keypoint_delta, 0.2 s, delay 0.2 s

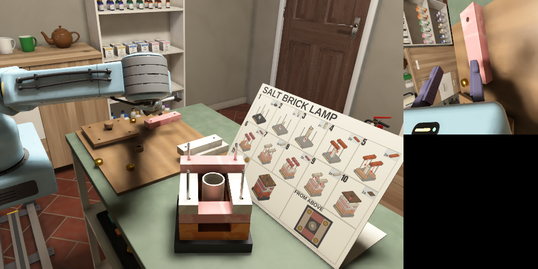R -153 466 1083, 12 63 76, 49 63 -60, 49. Base. Camera 544, 1 46 89, 100 -2 0

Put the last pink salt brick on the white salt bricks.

R472498513543527481555496466 B500500500
